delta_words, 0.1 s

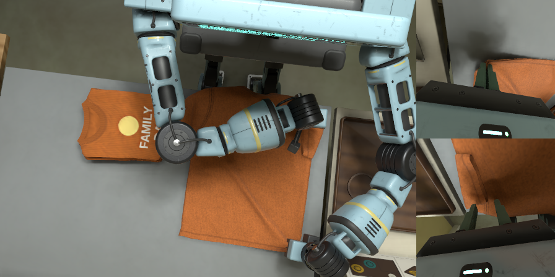R 277 1149 181, 22 97 5, -97 21 12, 39. L 248 1165 -170, -15 99 2, -97 -15 22, 2. Base. Camera 2002, 0 99 11, 100 0 0

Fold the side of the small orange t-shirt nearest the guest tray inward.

R right 1 down 1 near 1 tipaway 0 L up 1 tipaway 0 close 2 B500500500
